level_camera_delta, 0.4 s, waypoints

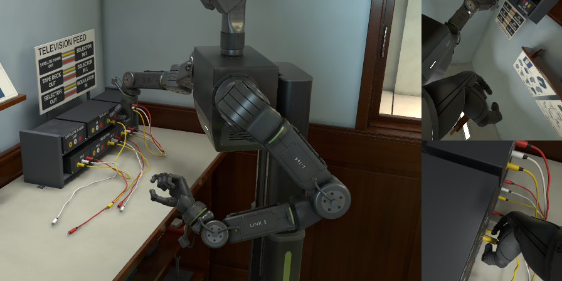R -375 753 2126, -62 64 -45, 27 71 65, 11, tips 14 23 91, 15 56 92, 5 37 59, -8 34 53, -18 33 47. L -132 601 1252, -89 -41 -22, 2 43 -90, 11, tips 14 -23 91, 14 -56 92, 6 -37 63, -8 -34 56, -18 -33 50. Base. Camera 892, 1 36 93, 100 -3 0

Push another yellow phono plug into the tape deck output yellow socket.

R514501495505505513499t500501500i500499500m500500502r500500502l501500503 L500500500t500501500i500500500m500500500r500500499l501500499 B500500500
